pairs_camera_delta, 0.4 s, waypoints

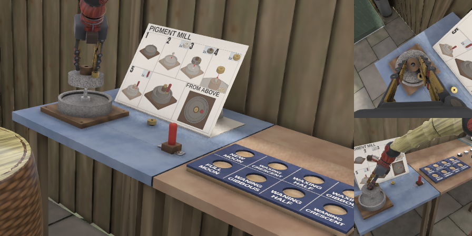R -280 -167 1567, -22 63 74, 96 -2 29, 39. Base. Camera 545, 8 -94 -33

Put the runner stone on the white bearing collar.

position x=-1 y=+6 z=+2 rotation rx=+0.2 ry=+0.0 rz=+0.0 grip=-9 | base forward=+0 left=+0 turn_left=+0.0
